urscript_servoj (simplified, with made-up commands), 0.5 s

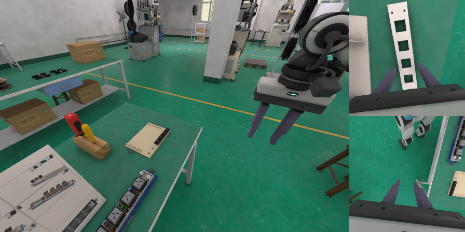R joints 122 75 -98 119 -72 105 -93, 350 -341 1108, 0 0 -100, 66 76 0, 48. L joints 71 68 -89 52 95 -72 -45, 445 623 840, 0 0 -100, 47 88 0, 76. Torso joints 408. Base. Camera 154 -21 1390, 77 -19 -61, -24 -97 0
right: servoj([2.1241, 1.3103, -1.7190, 2.0815, -1.2512, 1.8315, -1.6232])
right: rq_move(160)
left: servoj([1.2393, 1.1856, -1.5606, 0.9001, 1.6654, -1.2627, -0.7922])
left: rq_move(104)
set_torso([0.408])
set_base([0.000, 0.000, 0.0000])

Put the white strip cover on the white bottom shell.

right: servoj([2.1232, 1.3070, -1.7198, 2.0808, -1.2523, 1.8319, -1.6213])
left: servoj([1.2112, 1.1812, -1.5602, 0.9003, 1.6641, -1.2306, -0.7876])
set_base([0.000, 0.000, 0.0002])
